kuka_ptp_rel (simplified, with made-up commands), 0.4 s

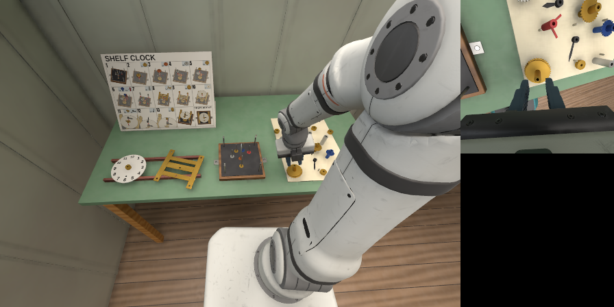R joints 3 3 141 -28 36 20, 377 -79 78, 5 -27 -96, -1 -96 27, 27. Torso joints 410. Camera -3 150 625, 61 0 -80, 0 -100 0

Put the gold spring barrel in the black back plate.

PTP_REL {A1 1.57, A2 3.61, A3 1.04, A4 -3.77, A5 -4.48, A6 2.93}
